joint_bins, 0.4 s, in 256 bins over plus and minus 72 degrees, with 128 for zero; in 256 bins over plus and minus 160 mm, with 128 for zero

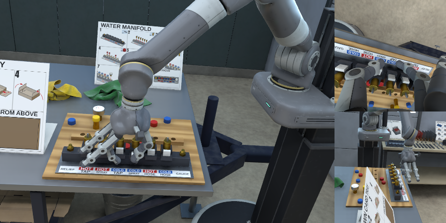R joints -33 44 -19 92 5 50 -15, 639 204 92, 5 1 -100, 99 15 6, 29, tips 0 -27 176, 30 125 157, 0 25 178, -30 124 157. Torso joints 837. Camera 699 988 707, -18 -85 -49, -98 15 10

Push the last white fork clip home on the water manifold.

129 127 128 130 128 127 127 50 128 128 128 128 128 128 128 128 128 128 128 128 128
